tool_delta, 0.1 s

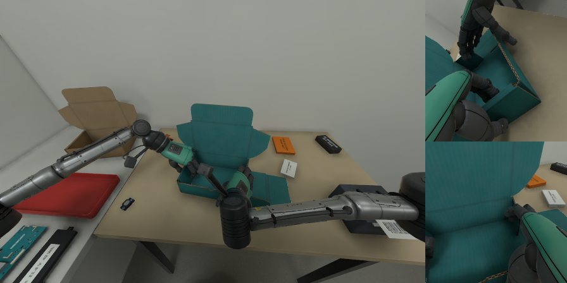R 26 407 278, -38 79 47, 73 -5 68, 96, tips -19 -6 116, 21 129 107, 8 128 110, -12 131 104, -30 124 85. L -100 418 335, 12 99 10, -97 10 23, 20, tips 15 -29 124, 23 -65 125, 6 -64 124, -10 -43 54, -22 -41 52. Base. Head 7 29. Camera 453, -1 63 78, 100 2 0

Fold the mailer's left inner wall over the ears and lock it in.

R500501502501500501500t501501501i500501500m492509495r507486507l500500499 L504503515501504499485t500496499i500500500m500501500r500501504l501500500 B500500500
